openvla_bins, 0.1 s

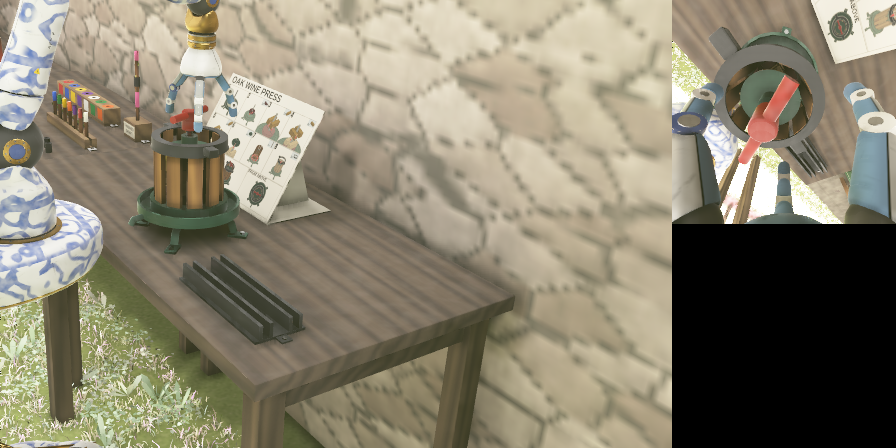R -296 -239 1774, -8 91 40, 90 24 -35, 142, tips 0 -80 146, 69 40 147, -69 40 147. Base. Camera 764, 8 -92 -39

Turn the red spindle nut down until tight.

143 128 132 128 128 128 255 128 128 128 128 128 128 128 128 128 128 128 128
